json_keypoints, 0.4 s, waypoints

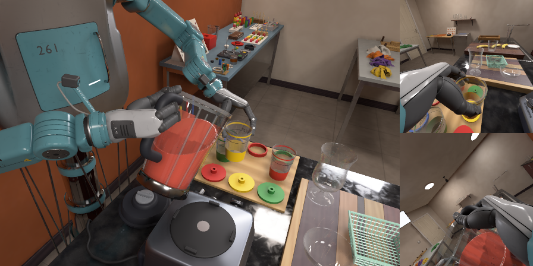R 465 31 399, -1 100 -1, 99 1 15, 0, tips 46 53 117, 21 39 66, 5 40 64. L 463 291 206, 48 -38 -79, -62 -79 0, 66, tips 15 -6 125, 21 -88 126, 4 -87 125. Base. Camera 793 -310 651, -51 65 -56, 76 64 5
{"right": {"points": [467.0, -89.1, 400.7, 455.6, 30.7, 397.6, 475.3, 31.0, 400.5], "thumb": [45.6, 52.8, 116.8], "index": [20.5, 39.4, 66.0], "middle": [5.4, 40.1, 64.3]}, "left": {"points": [404.8, 336.2, 301.3, 435.9, 257.1, 206.2, 489.2, 324.9, 206.4], "thumb": [15.3, -5.9, 124.6], "index": [21.3, -87.8, 125.6], "middle": [4.0, -86.5, 125.3]}, "base": [0.0, 0.0, 0.000]}

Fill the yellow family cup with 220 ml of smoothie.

{"right": {"points": [466.2, -89.6, 404.9, 454.8, 30.2, 401.2, 474.6, 30.5, 404.2], "thumb": [25.5, 68.7, 110.6], "index": [20.9, 43.1, 63.9], "middle": [5.7, 42.6, 61.6]}, "left": {"points": [417.0, 275.4, 326.2, 430.8, 194.7, 231.5, 489.1, 236.4, 231.6], "thumb": [16.3, -24.8, 123.6], "index": [21.1, -75.4, 125.5], "middle": [4.1, -79.1, 124.2]}}
